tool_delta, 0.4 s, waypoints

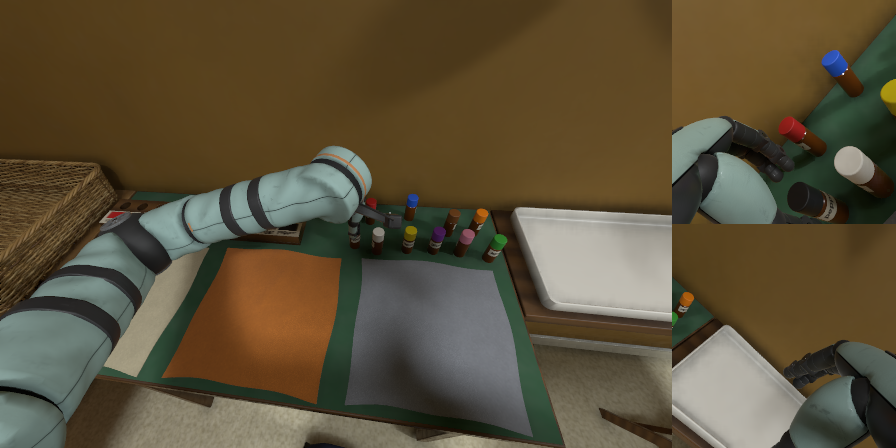R 418 209 127, 0 100 0, 19 0 98, 81, tips 13 -10 103, 18 89 104, 3 90 105. L 16 392 337, 0 100 0, -19 0 -98, 42, tips 13 -12 105, 18 -66 105, 4 -67 105. Base. Head 12 34. Camera 466, -4 76 65, 100 5 0

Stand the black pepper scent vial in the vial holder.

R500500500500500500500 L501499517500500500501t500500500i500500500m500500501 B500500500
